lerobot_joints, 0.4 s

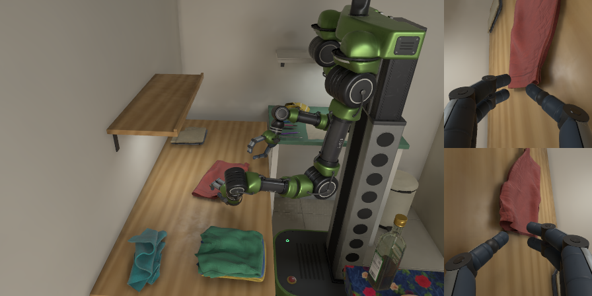R joints -6 -32 136 20 -90 -12, 374 -97 67, 73 46 -51, 57 0 82, 24, tips 0 -22 145, 12 20 147, -12 20 146. L joints 21 1 108 28 -112 -55, 515 211 71, 51 -73 -46, -50 19 -85, 21, tips 0 19 145, 12 -18 146, -12 -19 146. Torso joints 589. Base. Camera 395 1255 891, 8 -86 -51, -100 -9 -1
{"right_j1.pos": -6.5, "right_j2.pos": -32.4, "right_j3.pos": 136.1, "right_j4.pos": 19.5, "right_j5.pos": -89.6, "right_j6.pos": -11.7, "right_grip.pos": 19, "right_thumb_x.pos": 0.0, "right_thumb_y.pos": -21.6, "right_thumb_z.pos": 145.4, "right_index_x.pos": 11.5, "right_index_y.pos": 20.1, "right_index_z.pos": 146.5, "right_middle_x.pos": -11.5, "right_middle_y.pos": 19.8, "right_middle_z.pos": 146.4, "left_j1.pos": 21.4, "left_j2.pos": 1.3, "left_j3.pos": 107.9, "left_j4.pos": 27.9, "left_j5.pos": -112.4, "left_j6.pos": -55.1, "left_grip.pos": 16, "left_thumb_x.pos": 0.0, "left_thumb_y.pos": 19.3, "left_thumb_z.pos": 145.2, "left_index_x.pos": 11.5, "left_index_y.pos": -18.0, "left_index_z.pos": 146.4, "left_middle_x.pos": -11.5, "left_middle_y.pos": -18.5, "left_middle_z.pos": 146.2, "t1.pos": 589.3, "forward.pos": 0.0, "left.pos": 0.0, "turn_left.pos": 0.0}

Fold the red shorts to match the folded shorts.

{"right_j1.pos": -6.5, "right_j2.pos": -32.4, "right_j3.pos": 136.7, "right_j4.pos": 19.5, "right_j5.pos": -90.2, "right_j6.pos": -11.5, "right_grip.pos": 20, "right_thumb_x.pos": 0.0, "right_thumb_y.pos": -21.5, "right_thumb_z.pos": 145.4, "right_index_x.pos": 11.5, "right_index_y.pos": 20.2, "right_index_z.pos": 146.5, "right_middle_x.pos": -11.5, "right_middle_y.pos": 20.1, "right_middle_z.pos": 146.4, "left_j1.pos": 21.4, "left_j2.pos": 1.5, "left_j3.pos": 108.4, "left_j4.pos": 28.1, "left_j5.pos": -113.0, "left_j6.pos": -54.8, "left_grip.pos": 16, "left_thumb_x.pos": 0.0, "left_thumb_y.pos": 19.8, "left_thumb_z.pos": 145.0, "left_index_x.pos": 11.5, "left_index_y.pos": -18.4, "left_index_z.pos": 146.2, "left_middle_x.pos": -11.5, "left_middle_y.pos": -18.8, "left_middle_z.pos": 146.1, "t1.pos": 608.4, "forward.pos": 0.0, "left.pos": 0.1, "turn_left.pos": 0.0}
